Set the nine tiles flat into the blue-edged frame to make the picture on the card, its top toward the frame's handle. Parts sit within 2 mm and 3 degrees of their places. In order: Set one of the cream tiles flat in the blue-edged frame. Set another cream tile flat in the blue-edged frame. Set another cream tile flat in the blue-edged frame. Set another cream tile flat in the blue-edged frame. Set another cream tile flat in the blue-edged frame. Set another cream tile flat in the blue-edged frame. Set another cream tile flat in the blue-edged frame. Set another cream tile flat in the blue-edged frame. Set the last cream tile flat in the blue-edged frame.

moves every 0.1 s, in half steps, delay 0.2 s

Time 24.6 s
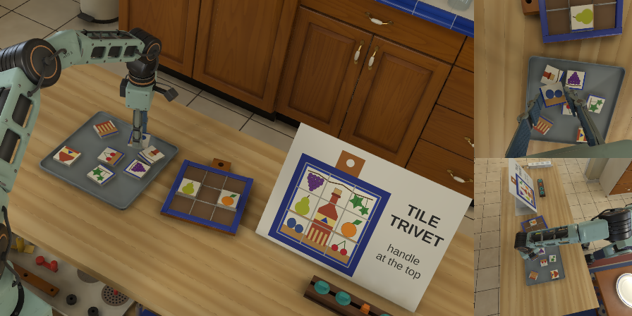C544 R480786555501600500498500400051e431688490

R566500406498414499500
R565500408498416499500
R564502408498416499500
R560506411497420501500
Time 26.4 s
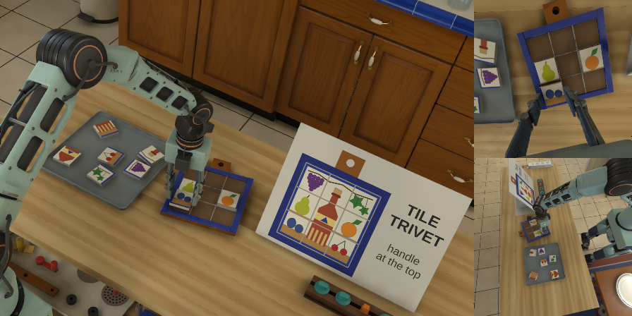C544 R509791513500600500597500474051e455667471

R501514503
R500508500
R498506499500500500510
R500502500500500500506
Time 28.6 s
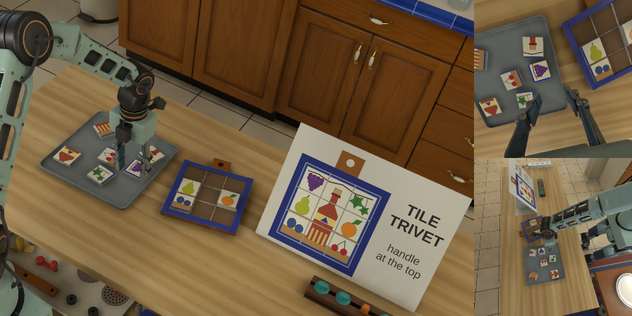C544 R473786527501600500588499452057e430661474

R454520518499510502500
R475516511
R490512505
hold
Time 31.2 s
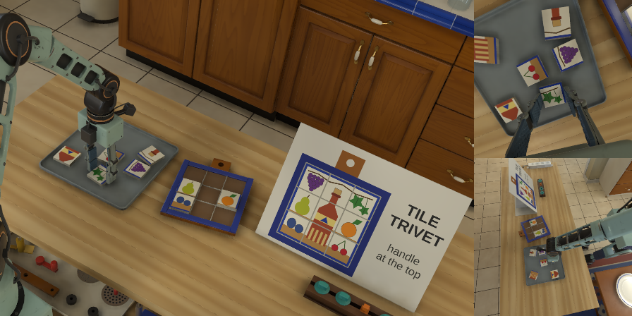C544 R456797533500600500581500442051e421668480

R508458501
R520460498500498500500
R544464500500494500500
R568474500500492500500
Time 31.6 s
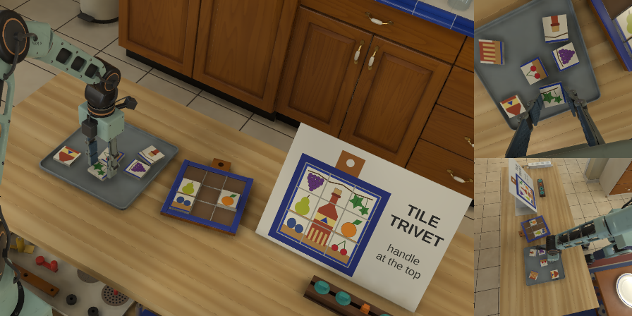C544 R457791533500600500581500442051e421665478

R596484499500490500500
R611494498500486500500
R621498497500484500500e570530511
R621500499500486500500
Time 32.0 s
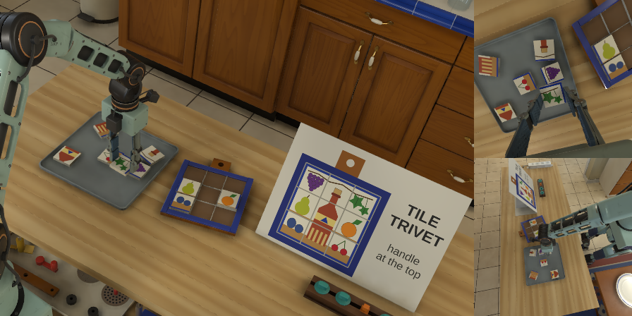C544 R477786533500600500586500449051e433665477

R621500499503486499500
R625502499503486499500
R625502499501484498500
R620502501500484500500
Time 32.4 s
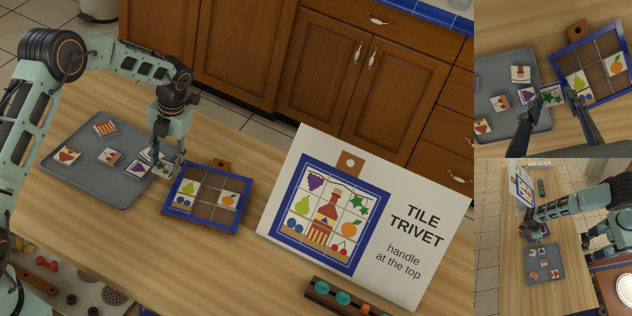C544 R500785533500600500591500458051e445671478

R618504501503486499500
R617508498503486499500
R602512499503488499500
R580516502503490499500
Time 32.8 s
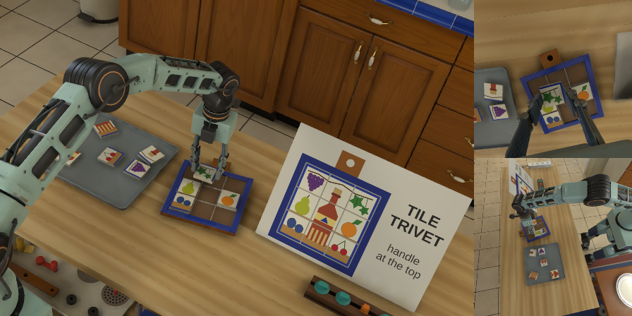C544 R527786533500600500595500468051e464685478

R552516503501494498500
R529514502501496498500
R512508502
R504506501
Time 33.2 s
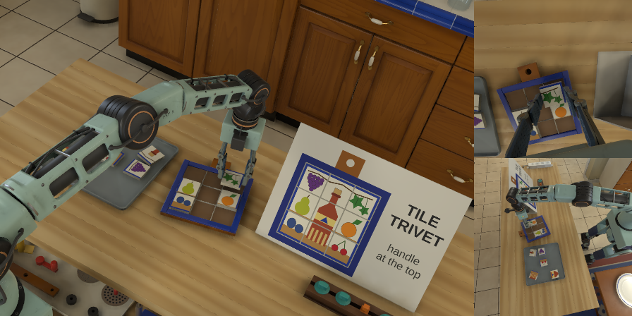C544 R542789533500600500597500474051e478703474

hold
hold
hold
hold
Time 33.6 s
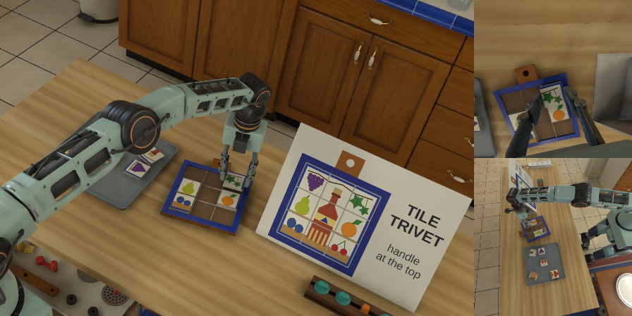C544 R543790533501600501597500475051e479705474

hold
R501508498
R501516496500502500500
R503518499
R502514501
R500508500
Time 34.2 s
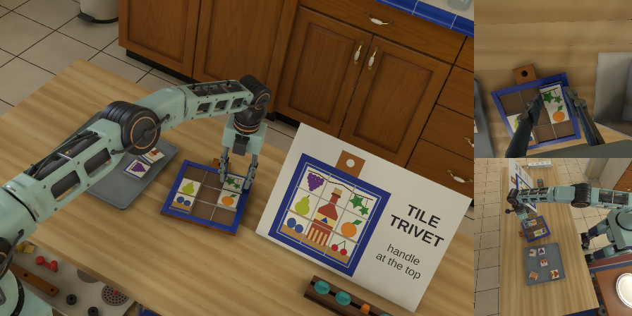C544 R543793533501600501597500474051e479706474

R500504500500500500510
R500500500500500500506
hold
hold
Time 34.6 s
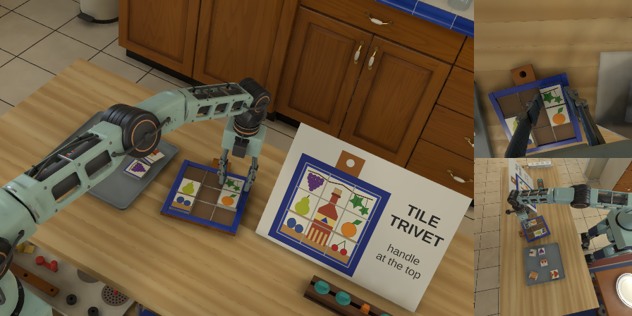C544 R543794533501600500597500474058e480707474

hold
hold
R500486500
R498470499
R491464501500496500500
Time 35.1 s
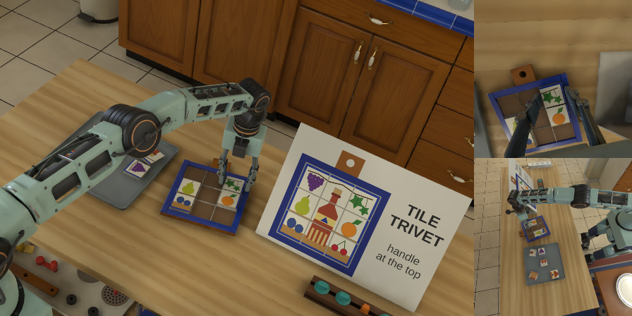C544 R543794533500600500597500474057e480707474

R480470504500490500500
R458476511500480500500
R435482516500468500500e450440521
R411488520500458500500
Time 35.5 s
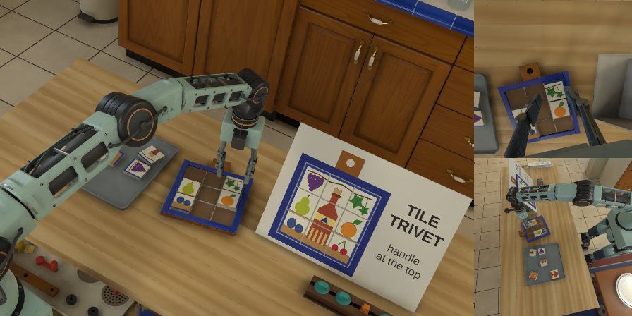C544 R540787533501600501598500479057e478701474

R393494522498450499500
R386496524497444501500
R385498526499442502500
R381500527499442502500
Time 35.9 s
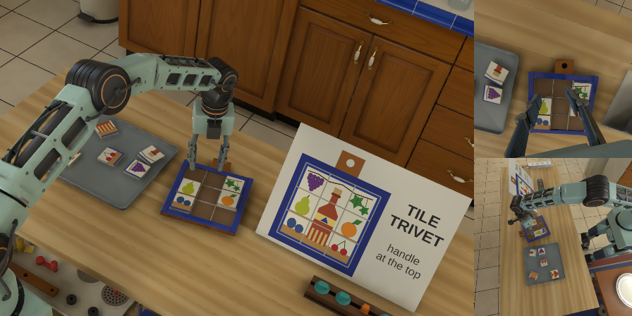C544 R520785538501600501599499513057e464686478

R383500525500444500500
R381500527499444502500
R384500523497446501500
R383504525497444501500e447484507
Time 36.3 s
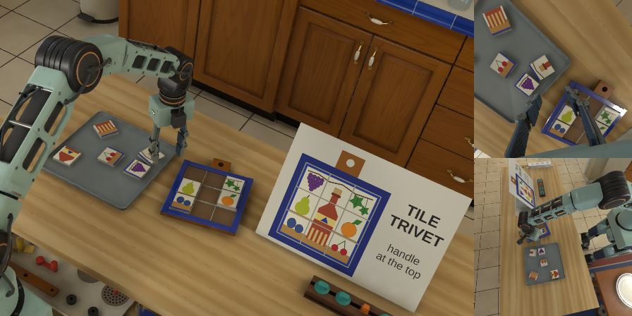C544 R491785544500600501582499558057e449674479

R388508525500446500500e451490508
R402514521499452502500e461496508
R425518516499464502500
R451520513499476502500
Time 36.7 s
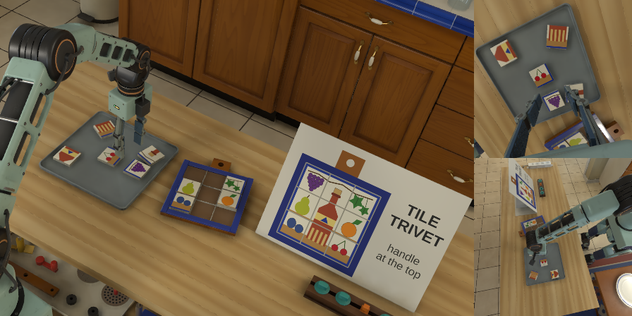C544 R469786548500600500556500583057e441671479

R473520505500486500500
R489514502
R496506501
R500502500
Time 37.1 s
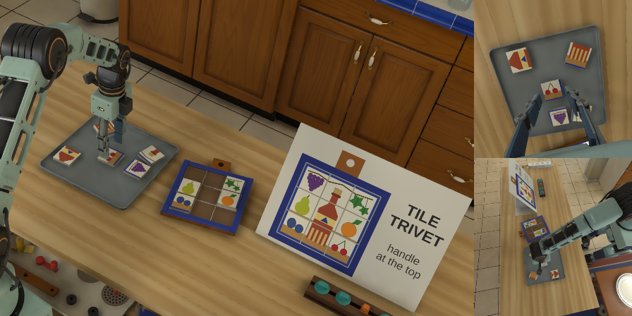C544 R460790551500600500542500591057e437672481

hold
hold
hold
hold
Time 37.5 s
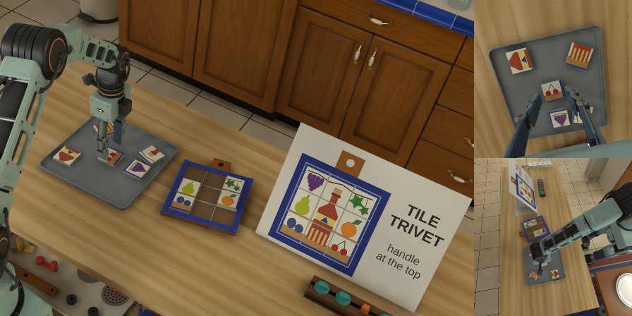C544 R460791551500600500542500591057e436673481

R502514501
R502526501
R502528501
R500520500
R500514500
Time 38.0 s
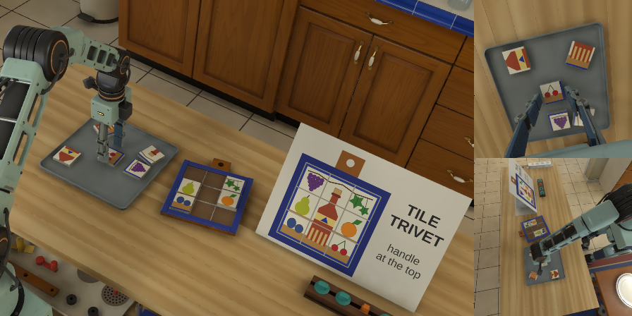C544 R460795551500600500542500591057e437675483

hold
R500502500
R498500499500500500491
hold
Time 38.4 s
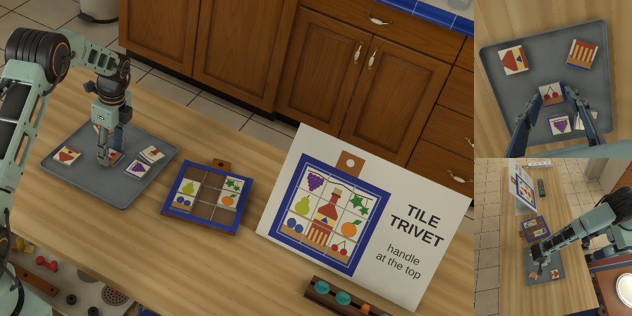C544 R460797551500600500542500591057e437676483

R500500500
hold
hold
hold
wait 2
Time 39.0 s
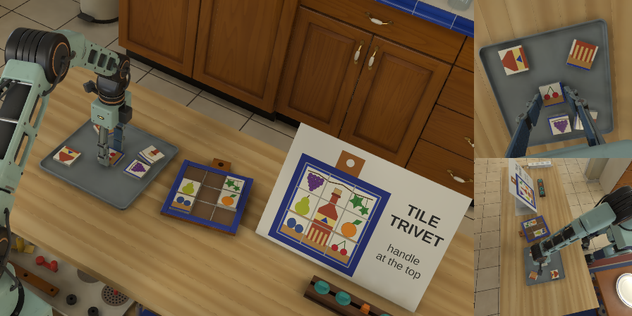C544 R460797551500600500542500591052e437676483

R500500500500500500495
hold
hold
R500486500
R500470500
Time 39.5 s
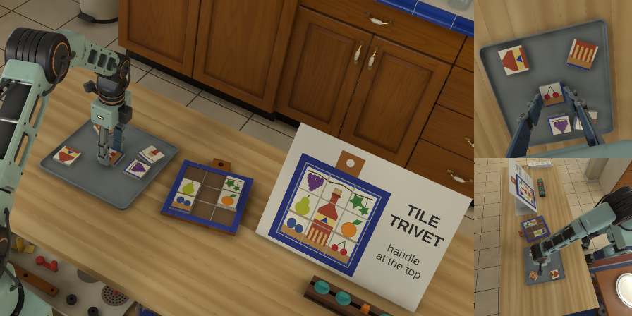C544 R460797551500600500542500591051e437676483

R508458496500504500500
R518460489500510500500
R538466477500520500500
R559472465500532500500
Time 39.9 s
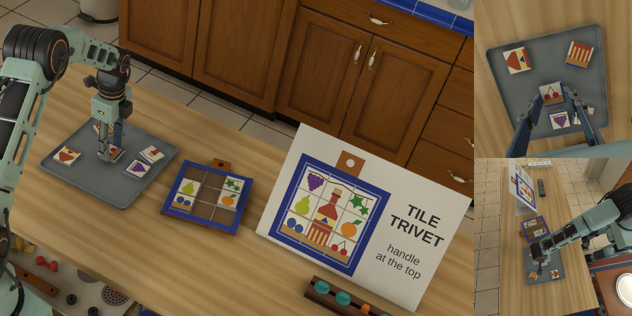C544 R461791550500600500543500590051e437673481

R583482450499544502500
R600492443499550502500
R608498438500556500500e535494485
R609500436499556497500
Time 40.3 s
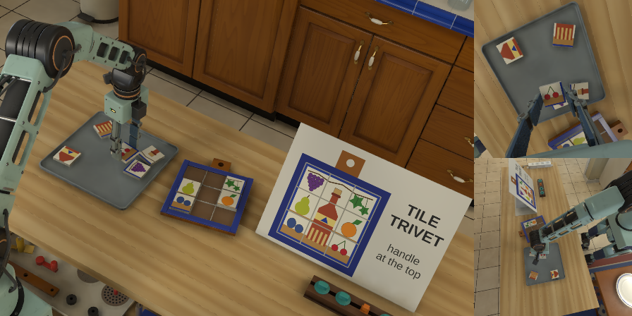C544 R473786543500600501562500578051e441668477

R604500437499556497500
R607500435498556499500
R607500435500556500500
R608500438501556498500
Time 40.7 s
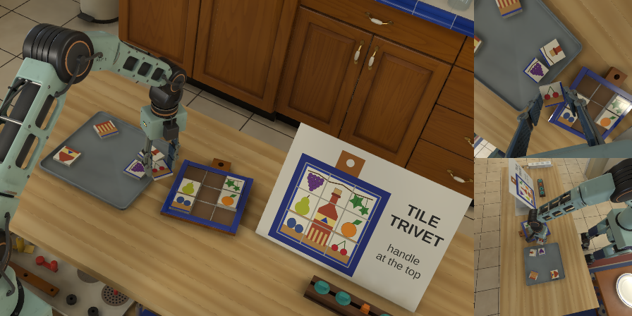C544 R496785530500600501589500546051e450667474

R604502438501554498500e543520492
R599506439501554498500
R588512448501548498500
R571514459500536500500
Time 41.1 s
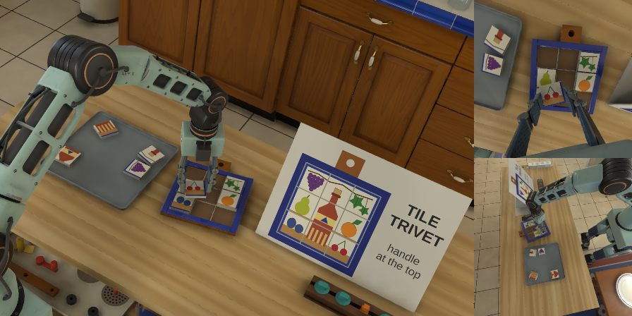C544 R519786516500600500600500505051e460670471

R548516472498524499500
R524514485499514497500
R508510494
R503506499
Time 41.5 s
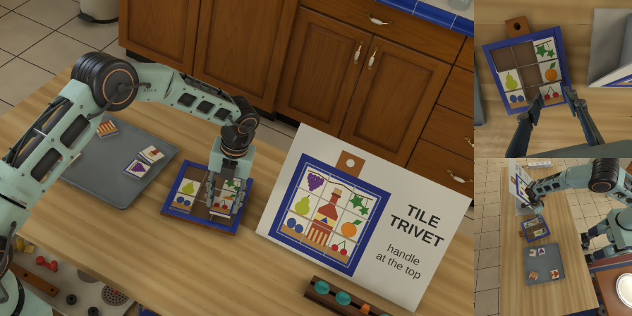C544 R535789507500600500597500477051e469676469

R500504500
hold
hold
hold
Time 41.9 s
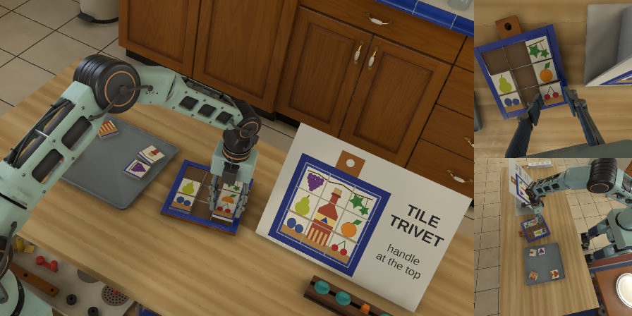C544 R536790506501600500597499474051e469677469

R500500500501500503500
hold
R500500500500500500500
hold
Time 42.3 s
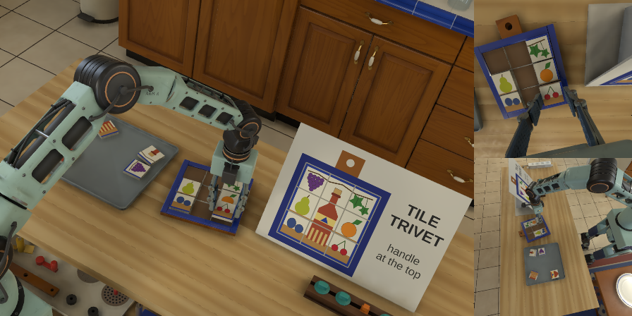C544 R536790506500600500597500474051e470677469

R500500500
R500508500
R500518500
R500520500
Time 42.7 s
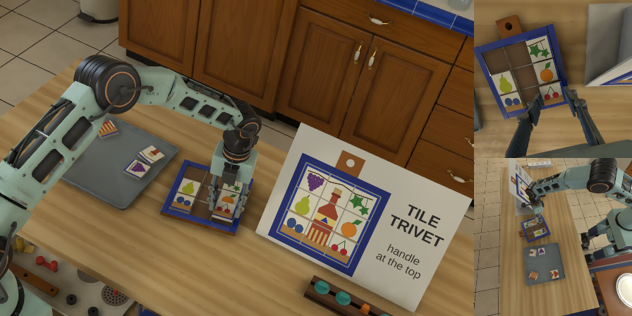C544 R536791506500600500597500474051e470677469

R500516500
R500510500
R500506500500500500510
R500502500500500500506
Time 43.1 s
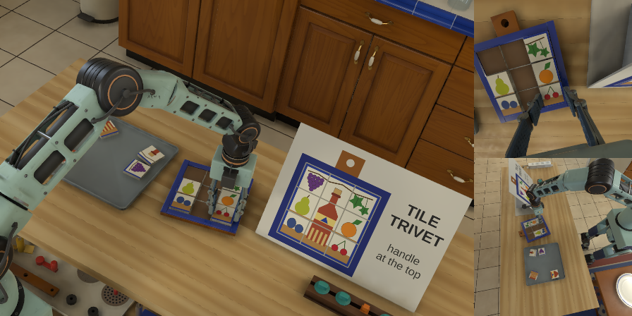C544 R536794506500600500597500475051e471679470

R500502500
hold
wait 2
R500484500
R500470500
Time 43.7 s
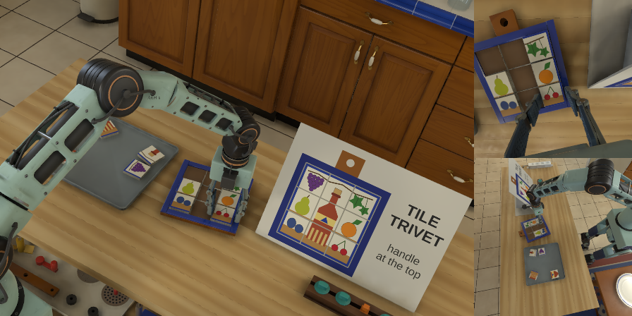C544 R536795506500600500597500475057e471679470

R494464504500494500500
R485468512500488500500
R467474529500474500500
R449480544500458500500
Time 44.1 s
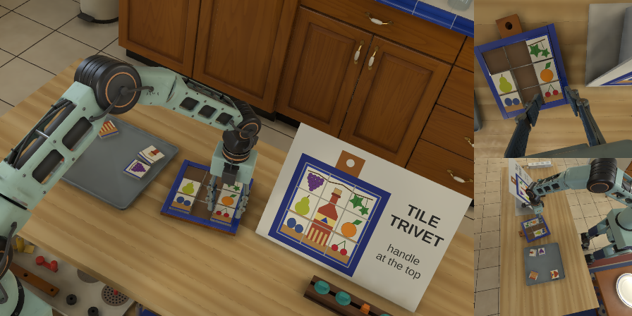C544 R536790506501600500597500476057e470676469

R433488559500442500500e465488515
R419496569499432502500
R411500575499426502500
R413500576500426500500
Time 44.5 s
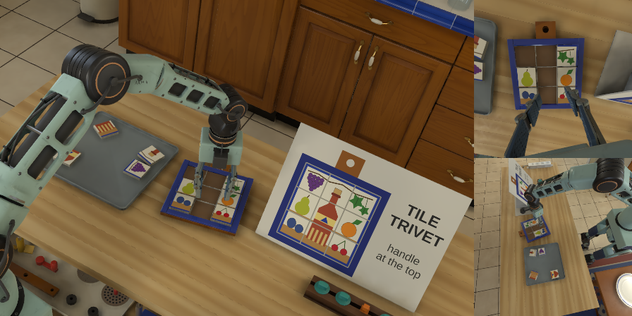C544 R526785515501600501600499506057e464672470

R412500578500426500500
R412500578500426500500
R410500577499424502500
R411502575499424502500e470518526
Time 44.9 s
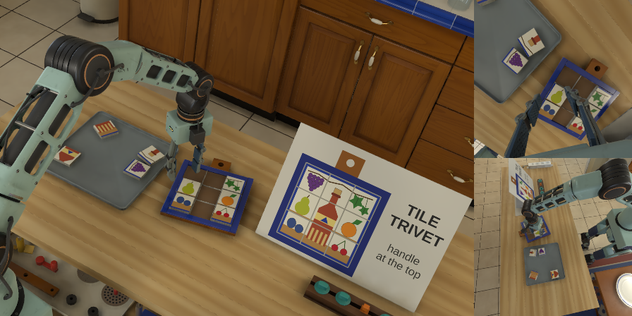C544 R506785532500600500582500558057e457672474

R408502578502424501500
R410502577502426501500
R410500577501424503500
R413502576499426502500
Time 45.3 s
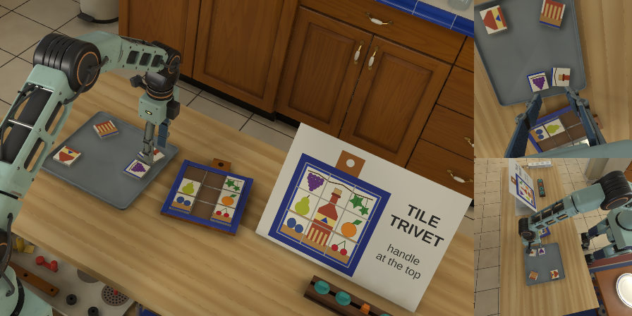C544 R484785550500600500530500595057e449677481

R412504578502426501500
R413510574502428501500
R426516561502438501500
R441520549502452501500
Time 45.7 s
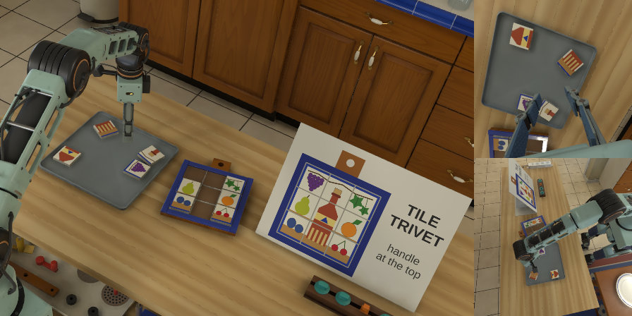C544 R467785565500600500481500598057e445685486

R461518533502468501500
R478518520502482501500
R492514510
R497508503500498500500
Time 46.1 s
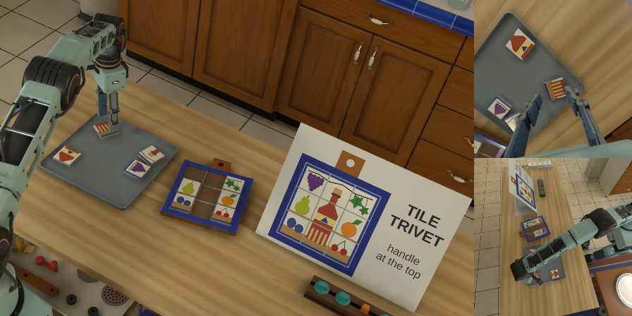C544 R454789575500600500446500584057e440699491

R500502500
hold
hold
hold
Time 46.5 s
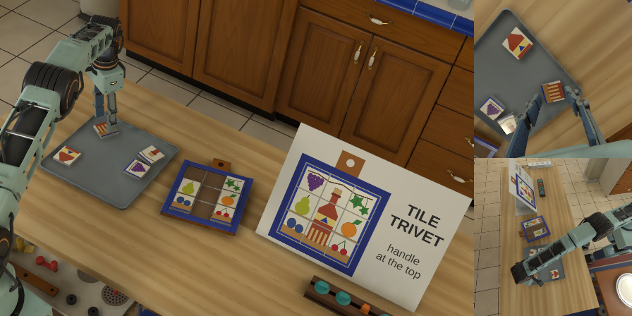C544 R453791577500600500443500582057e439702492

hold
R502512501500502500500
R502524501
R502528501
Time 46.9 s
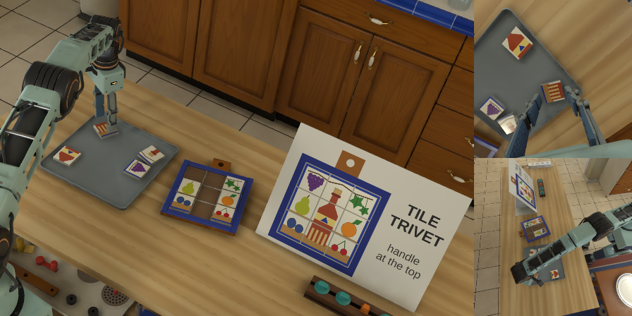C544 R453792577500600500444500583057e439703492

R502522501
R500514500
R500506500
hold
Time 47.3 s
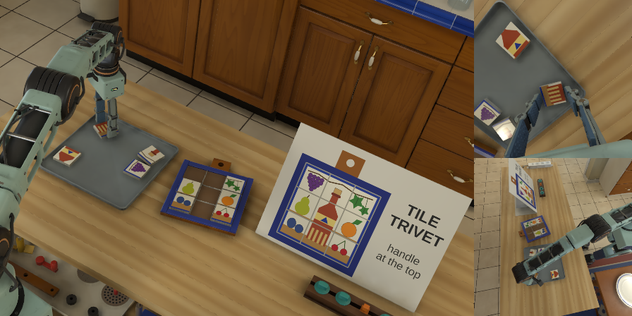C544 R453796577500600500444500583057e440705493

hold
R500500500500502500491
hold
hold
hold
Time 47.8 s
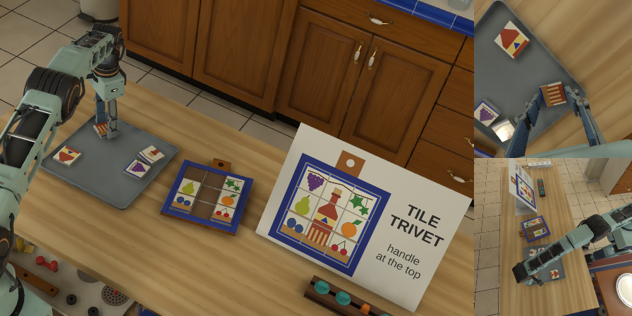C544 R453797577500600500445500583057e440706493

hold
R500502500500498500495
hold
R500502500500500500500
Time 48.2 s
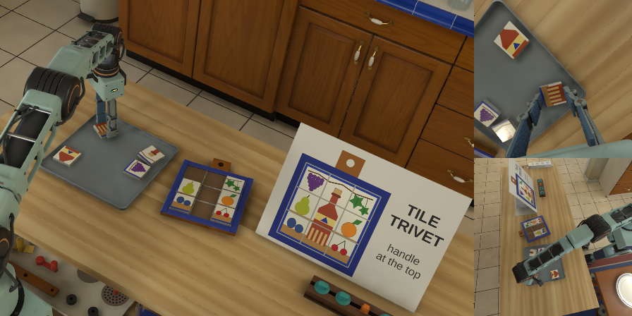C544 R453797577500600500445500583051e440706493

hold
R500492500
R500478500
R503464497
R510458491500504500500
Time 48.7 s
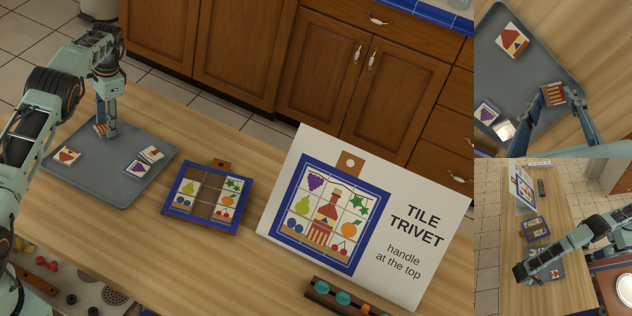C544 R453796577500600500445500583051e440705493

R522462478500508500500
R538468462499514502500
R557478446499520502500e522430472
R573486430500526500500
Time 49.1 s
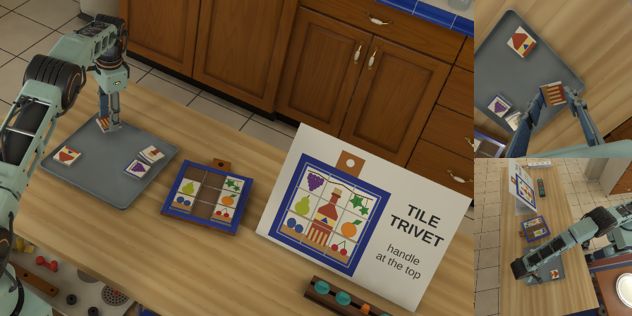C544 R457788573500600500448500585051e441697491

R581494420498528499500
R586496417498530499500
R587500418498530499500
R586500417498530499500
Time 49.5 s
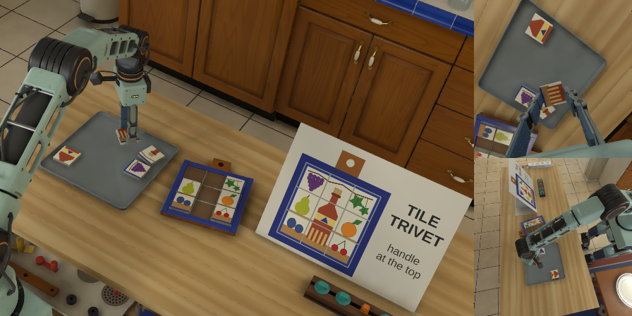C544 R472785558499600500465500594051e447681483

R584498417498530499500
R584498417500530500500
R584498417500528500500e533476467
R585500419498528499500e532482469
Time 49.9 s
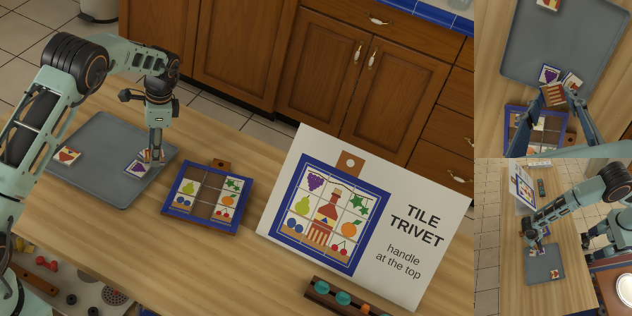C544 R491785540500600500488500599051e455672475

R583502419497530501500e534488469
R582504421500530500500e534492469
R577508425500526500500e533496473
R561512439498522499500
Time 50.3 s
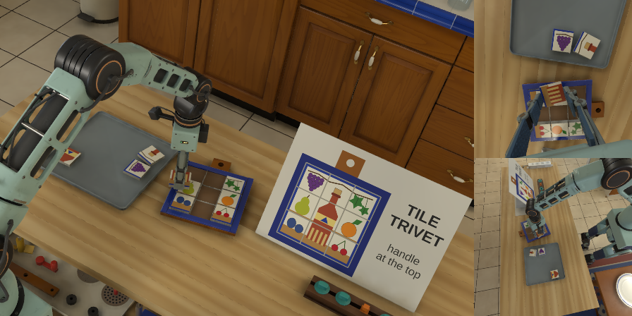C544 R509786523499600500510500600051e463667467

R545516456498516499500
R528516474499510497500
R513512487
R504508495
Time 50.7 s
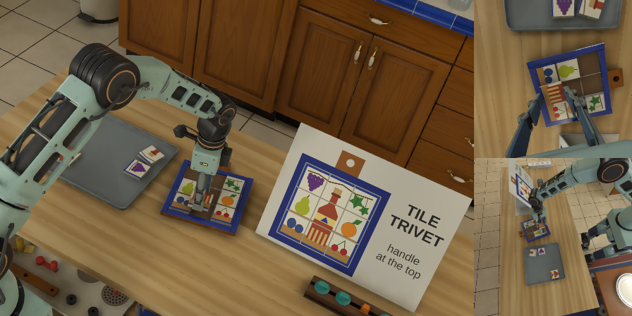C544 R522789511499600500524500597051e469668463

R501504498500500500500
R500502500
hold
hold
